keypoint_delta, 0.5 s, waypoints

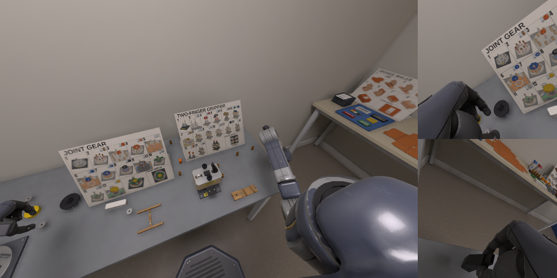R 378 641 450, 0 100 0, 100 0 0, 6, tips 15 31 124, 15 61 126, 6 44 64, -10 41 57, -22 41 52. L -540 473 118, -9 99 15, 50 17 -85, 14, tips 15 -26 124, 15 -68 125, 7 -43 74, -10 -40 66, -22 -39 59. Base. Head -20 46. Camera 726, 0 72 70, 100 0 0

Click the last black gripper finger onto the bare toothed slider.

R421426476515502500500500514t502515495i502485495m500501499r499501498l500501499 L500500500502501496497500503t500500500i500500500m500500500r500500500l500500500 B500500500
